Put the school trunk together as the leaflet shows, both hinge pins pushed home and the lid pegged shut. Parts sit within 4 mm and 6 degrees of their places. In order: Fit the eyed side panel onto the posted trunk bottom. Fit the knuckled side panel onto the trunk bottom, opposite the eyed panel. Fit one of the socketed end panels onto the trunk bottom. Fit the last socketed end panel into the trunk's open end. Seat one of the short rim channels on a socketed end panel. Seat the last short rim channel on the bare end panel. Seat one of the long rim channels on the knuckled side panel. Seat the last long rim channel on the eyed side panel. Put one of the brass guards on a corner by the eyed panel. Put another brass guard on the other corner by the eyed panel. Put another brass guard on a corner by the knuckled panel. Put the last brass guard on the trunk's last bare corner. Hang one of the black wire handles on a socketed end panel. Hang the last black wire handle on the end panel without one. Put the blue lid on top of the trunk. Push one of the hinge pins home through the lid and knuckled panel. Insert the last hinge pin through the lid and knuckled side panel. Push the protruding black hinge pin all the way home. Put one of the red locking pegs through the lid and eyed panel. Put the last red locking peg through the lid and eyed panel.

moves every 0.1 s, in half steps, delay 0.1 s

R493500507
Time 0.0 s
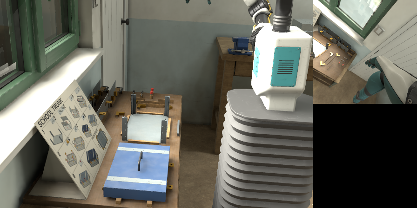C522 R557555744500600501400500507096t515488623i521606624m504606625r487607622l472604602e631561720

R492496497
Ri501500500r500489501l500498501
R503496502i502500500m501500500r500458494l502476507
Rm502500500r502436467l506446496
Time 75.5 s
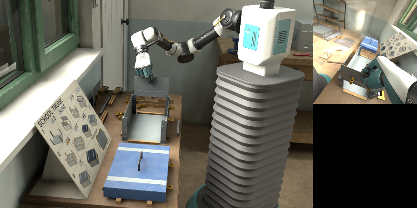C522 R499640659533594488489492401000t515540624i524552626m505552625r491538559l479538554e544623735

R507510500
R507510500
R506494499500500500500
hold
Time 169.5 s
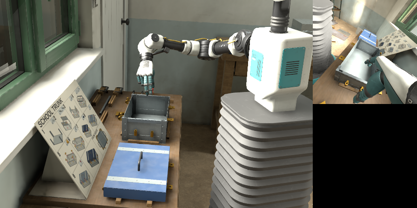C522 R499652659517598491485494401096t515488623i524606624m507606625r490540566l478539560e569610701

R482496503502514501500t500517501i500485501m500487500
R465498507504524500500t500515501i500487500m500487500
R449498510506534501500t500513500i500489500m500487500
R442500511507538500500t500514500i500487500m500488500
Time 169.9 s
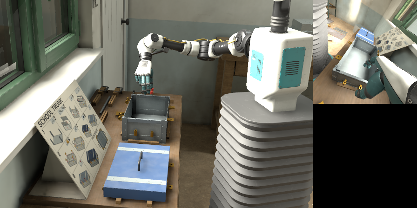C522 R495652660516598491477495403075t515503624i524592625m507594625r490540566l478539560e569611700

R438500513507542500500t500513500i500487500m500488500
R438502513507540500500t500511500i500488500m500488500
R439502514508542503500t500509500i500488500m500488500
R440506512508542503500t500508500i500495500m500488500
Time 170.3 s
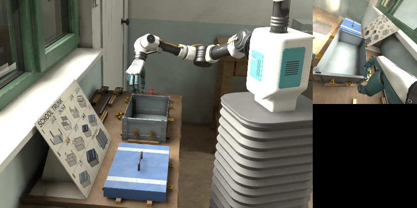C522 R484652663514599491452499412045t515518624i524577625m507579625r490540566l478539560e564618695

R442510513508542503500t500502500i500495500m500495500
R442514513507542500500t500503500m500496500
R444518515507542500500t501505499i500496499m500498499l501500499
R445520513509542501500t501500500i500499500m500499500l501500500
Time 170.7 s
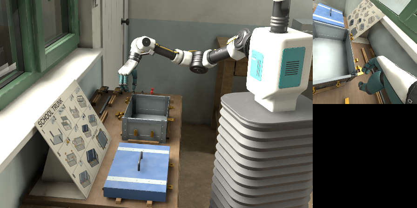C522 R472655666512599492430503428030t515524624i524569625m507569625r490540566l478539560e559624688

R447522514508542503500t501507498i500496499m500497499l500500499
R448522512508542503500t500499501i500501501m500500501l501500500
R448524512509542501500l501500500
R448524512509542501500t499497501l500500501
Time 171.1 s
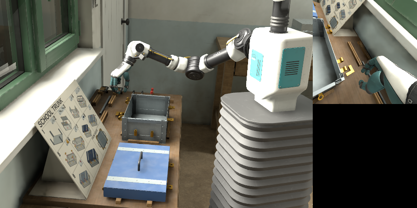C522 R461659669510599493413505451022t516529623i524566625m507567625r490540566l479539559e553629679

R450524512509542501500
R450524512509542501500
R452524513509540501500
R455522512510538504500l501500499
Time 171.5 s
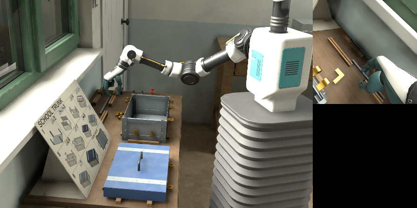C522 R450665672509599495403508477027t515526624i524568626m507568626r490540566l478539560e546631668

R461520509508536503500
R468516506508530503500
R476510504506522501500
R486504503504514500500
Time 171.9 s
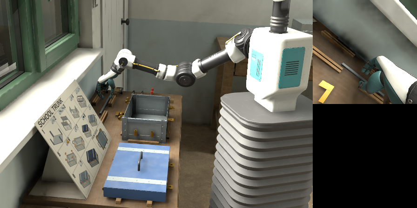C522 R441670674507600498400507502027t515526624i524568626m507568626r490540566l479539559e539629657

R494500501502508501500
R500498500502504501500
hold
hold
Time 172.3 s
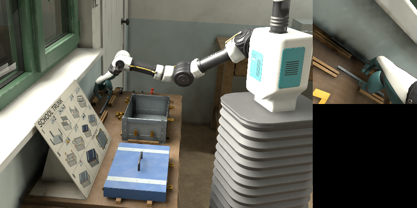C522 R440670674507600499401507507027t515526624i524568626m507568626r490540566l479539559e538629656

hold
R501518498
R503538499
R503546499
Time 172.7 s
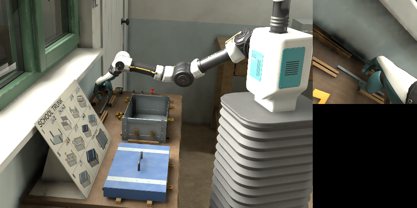C522 R440674674507600499401507508027t515526624i524568626m507568626r490540566l479539559e538629655

R503534499502500501500
R503518499
hold
hold
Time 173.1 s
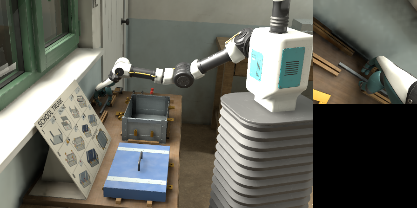C522 R440679675507600500401507508027t515526624i524568626m507568626r490540566l479539559e538630654

hold
hold
R504504498t500505500i500493500m500494500
R504510498
R504512498t500505500i500493500m500494500
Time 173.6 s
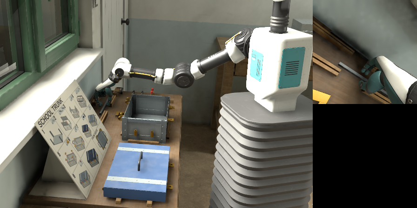C522 R440680675507600500401507508022t515528624i524565626m507565626r490540566l479539559e538630654

R502506497t500504500i500493500m500494500
R502502497t500504500i500493500m500494500
R503500499t500504500i500493499m500494499
R503500499t500505500i500493499m500494499
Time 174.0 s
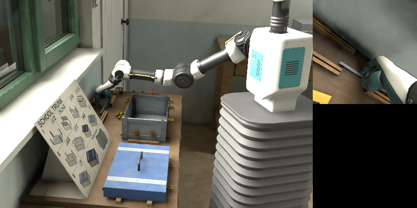C522 R439683674507600500401507508009t515533624i524556626m507557626r490540566l479539559e538630653

Rt500501500i500498499m500494500
Rt500504499i499498499m500499500
R506498499t501510497i498496498m499498498r500500499l500500499
Rt502517494i498493497m499496496r500500497l500500497
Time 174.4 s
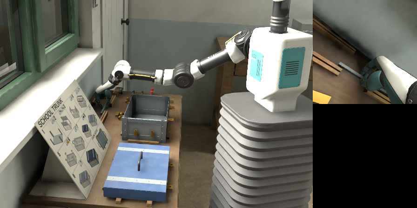C522 R439683674507600500401507508006t515533625i524554625m507554626r490540566l479539559e538630653

Rt502518494i498492497m499493496l501500497
Ri498491497r500500497
Rt502515495r500500497l501501497
R503494499
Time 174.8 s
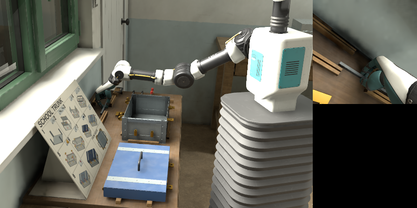C522 R440683674507600500401507508004t515536624i523554626m506555625r490540562l479539556e538630653

R503492499r500500497l500500498
R504490498r500501497l500500498
R502488497
R502486497
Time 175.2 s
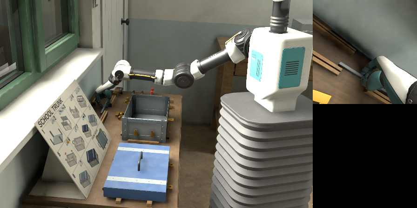C522 R440682674507600500401507508004t515535624i523554626m506555625r490540559l479540553e538630653

R503484499r500501498l500501498
R503484499
R503486499
Rt501516495r500501499l500501499
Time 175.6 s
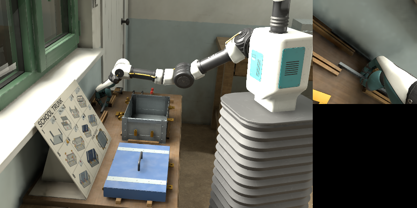C522 R440681674507600500401507508004t515535624i523554626m506555625r490541557l478541551e538630653

R504492498
hold
hold
Rt501510498r500498501l501499502
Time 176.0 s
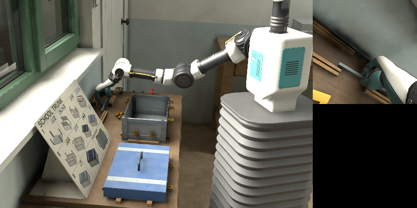C522 R440680674507600500401507508004t514536624i523554626m506555625r490542556l478542551e538630654

Rt502515495
Ri499492497
Rr500498501l501499501
hold
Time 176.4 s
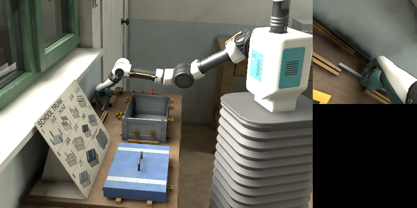C522 R440680674507600500401507508004t514535625i524553626m506554625r490540557l479541552e538630654

Rl501499501
Rr500499501l501499501
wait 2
R500480496
R499466490501502503500
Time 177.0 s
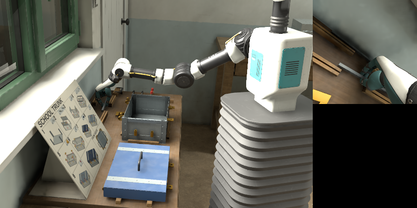C522 R440680674507600500401507508004t514535625i524553626m506555625r491538559l479539554e538630653

R500452474
R506452457
R517446435503502502500
R533444421
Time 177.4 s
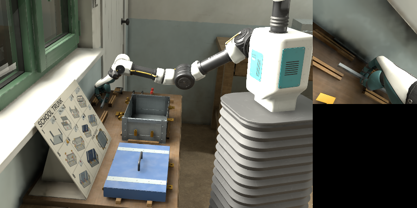C522 R439672669506600500401506509004t514535625i524553626m506555625r491538559l479539554e539631653

R546446411503502502500
R553448408501502503500
R557452408501502503500
R560454408
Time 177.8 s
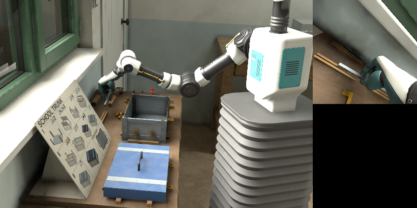C522 R447663653503600502401503511004t514535625i524553626m506555625r491538559l479539554e545640648

R562456409499502502500
R563456407499502502500
R565462411499502502500
R566468414499502502500
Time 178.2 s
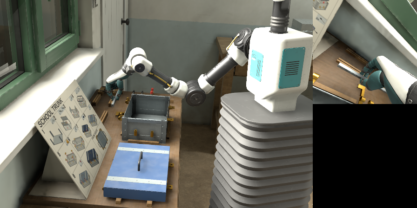C522 R459655635501600502401501512004t514535625i524553626m506555625r491538559l479539554e550647639

R561482425499502502500
R555492435497502501500
R544500452
R532504468
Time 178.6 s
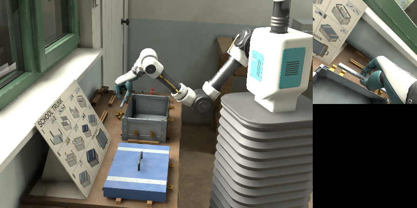C522 R470652622500600500401500514004t514535625i524553626m506555625r491538559l479539554e556651624

R519502481
R508502491500500500500
R505498496
hold
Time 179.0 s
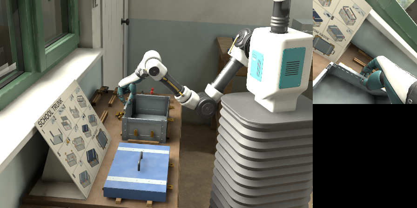C522 R473653619500600500401500514004t514535625i524553626m506555625r491538559l479539554e560653619

hold
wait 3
R501498498499500497500
hold
R503498499500500496500
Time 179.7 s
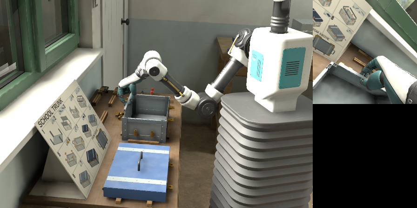C522 R473653618500600500401500514004t514535625i524553626m506555625r491538559l479539554e560653619

R503498499500500496500
R501500498
R501500498499500497500
R501500498499500497500
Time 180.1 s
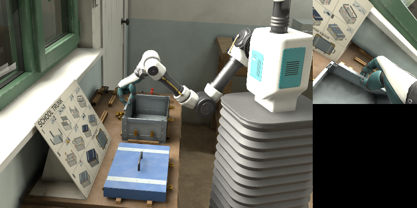C522 R473654619503600500401503514004t514535625i524553626m506555625r491538559l479539554e558652620

R503498499500500496500
R503498499500498496500
R503498499
R501500498499500497500
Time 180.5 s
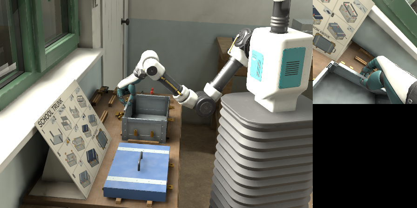C522 R473654619506600500401506513004t514535625i524553626m506555625r491538559l479539554e558652620

R501504498
R501506498
R504508498
R504506498
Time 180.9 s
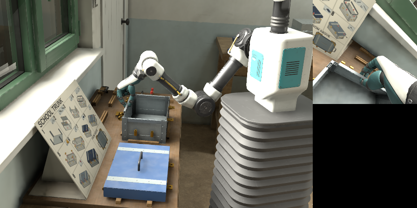C522 R473656619507600499401507513004t514535625i524553626m506554625r491538559l479539554e558652620

R504506498
R501504498
R501504498
R503502499
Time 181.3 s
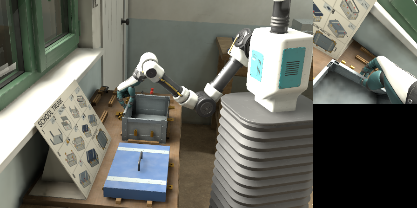C522 R473658618507600499401507514004t514535625i524553626m506554625r491538559l479539554e559653620

R503502499
R503502499
R503504499
R503502499
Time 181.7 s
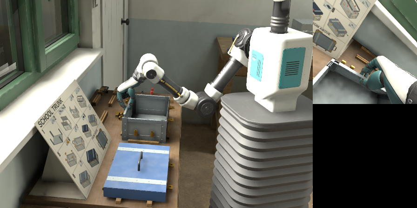C522 R473659619507600499401507513004t514535625i524553626m506554625r491538559l479539554e559653621

hold
R502498497
hold
hold
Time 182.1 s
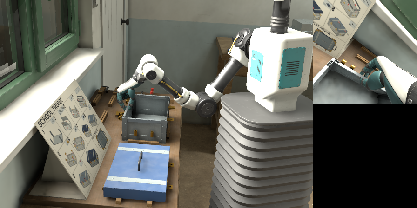C522 R473660619507600499401507514004t514535625i524553626m506554625r491538559l479539554e560653621

hold
R503496499t501508498i499496499m500497499l500499500
R503494499t500501500i500500501m500499500l500500501
Rt500498500i500502500m500502500l500501500
R501494498t500496499i500504499m500504499l500501500
Rt500493499i499507498m500508499r500500501l500500501
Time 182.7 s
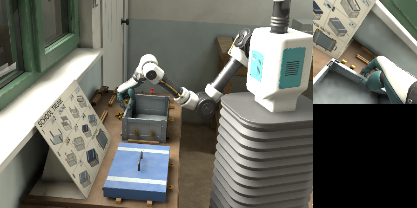C522 R473659619507600499401507513007t514533625i524555626m506556625r491538559l479539554e559653621

R503490499i500511499m500508500r500501503l500499502
R504480498t501498500i500507500m500505501r500500503l501499503
R503466499t501501500r500502505l500500502
R501462498l500500502
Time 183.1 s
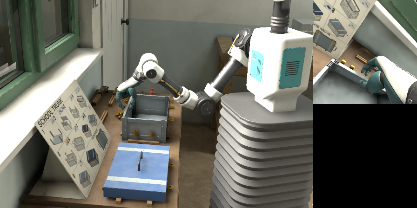C522 R473657618507600499401507513021t515528624i524564625m506564625r491538562l479538556e559653621

R503466499
R502478497t500501500l500500502
R504488498r499500501
hold
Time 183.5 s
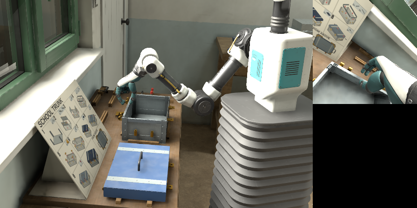C522 R473652618507600499401507513020t515530624i524564625m506564625r490540566l478538559e556651620

R503496499l500501501
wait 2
Rt500499501i500502501
Rt500490502i499512503m499492494
Rt499475502i496526502m499481477
Rt500465499i493534498m500480461
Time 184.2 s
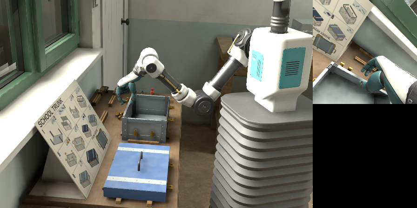C522 R473652618507600499401507513031t515520626i523577628m505554617r490540566l478539560e556651620

Rt500468497i493529496m501489459
Ri495516496m501497475
hold
Rm500501496
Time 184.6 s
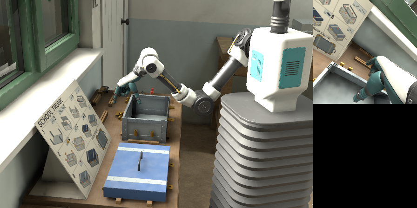C522 R473652618507600499401507513069t515489624i516605624m506543578r490540566l478539560e556651620

Rm500501497
hold
R501496498t500502501i499497501
R484498499502494504500t500504501i499490501
R460504501504486509500
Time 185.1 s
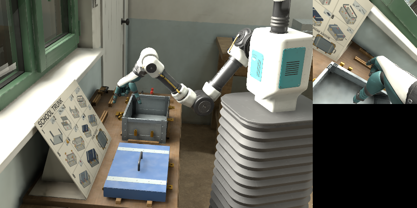C522 R473652618507600500401507513070t515489623i515604624m506544575r490540566l478539560e556651620

R434512504505478515500t500506501i500493501
R419518506506472520500i500494500
R411522506508468521500t500504500i500494500
R410526505510468522500
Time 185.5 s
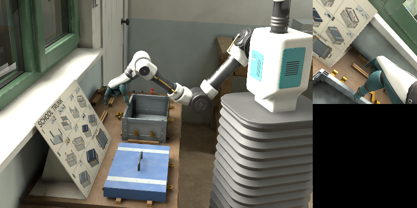C522 R457656620495600504400496495056t515496625i515590625m506544575r490540566l478539560e552648624

R410528505509468524500i500495500
R411530506510470525500t500501499i500494500
R411530506512470526500t500504500i500494500
R413530507514470527500t500505500i500495500
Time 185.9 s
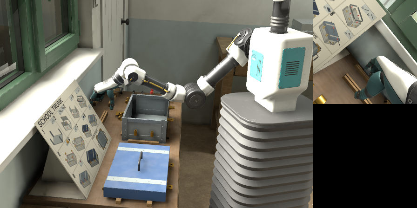C522 R441661621482598508404484477052t515498624i515585625m506544575r490540566l478539560e548645627

R414530505514472527500t500505500i500495500
R419530506514474527500t500505500i500495500
R427528504513476525500t500505500i500495500
R437522506512480522500t500505500i500495500
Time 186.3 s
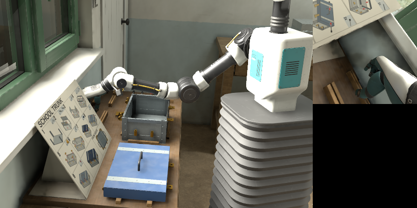C522 R424668622465593511414472458042t515504624i515579625m506544575r490540566l478539560e541639628

R453516504512486519500t500505500i500495500
R467510503509492515500t500504500i500495500
R484504499505494510500t500505500i500495500
R494498499t500505500i500495500
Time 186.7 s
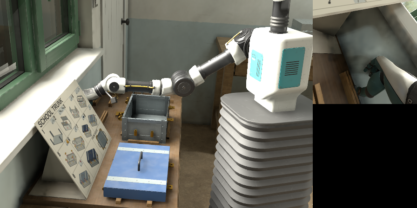C522 R414672623454588514421467449034t515509624i515573625m506543574r490540566l478539560e535631627

Rt500505500i500495500
Rt500505500i500495500
Rt500505500i500495500
Rt500505500i500495500
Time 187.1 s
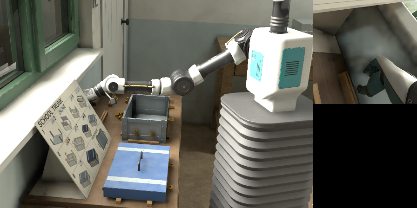C522 R414672623453587514422466448024t515516624i515567625m506543574r490540566l478539560e534630627

Rt500505500i500495500
Rt500505500i500495500
Rt500505500i500495500
Rt500505500i501495500
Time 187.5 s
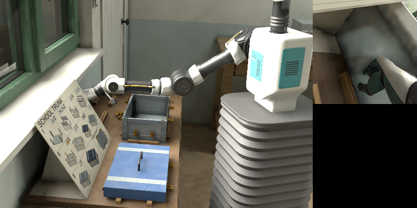C522 R414672623453587514422466448016t515521624i515562626m506543574r490540566l478539560e534630627

Rt500505500i501496500
Rt500505500
Rt500505500
Rt500506500
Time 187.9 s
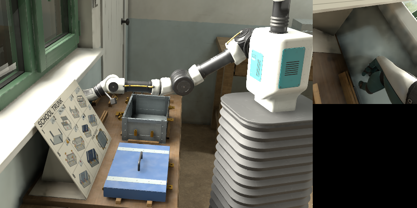C522 R414672623453587514422466448008t515527624i516557626m506543574r490540566l478539560e534630627

Rt500506500
Rt500505500
Rt500505500
R503498499t500505498i500494498
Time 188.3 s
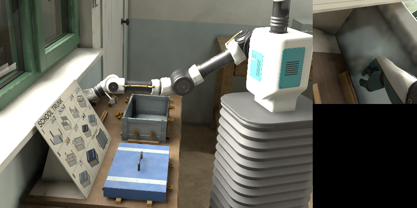C522 R414672623453587514422466448002t515533625i516557626m506543574r490540566l478539560e534630627

R503516499t500503500i500499500
R502534501t501510497i502490497m500500498r500500499l501500499
R503542499t502518494i503484493m500500497r500500497l501500497
R502532501501502503500t499499501i499503501m500500501r500501500l501500500
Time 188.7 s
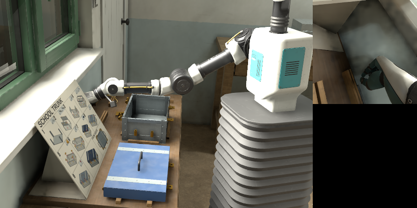C522 R413676624453587514422466448000t516540623i517552624m506544573r490540566l479539559e533629627

R505518508m500500502r500500501l500500501
R506504518t500496501i499505501m500500502
R506496525t500498500
R506494525
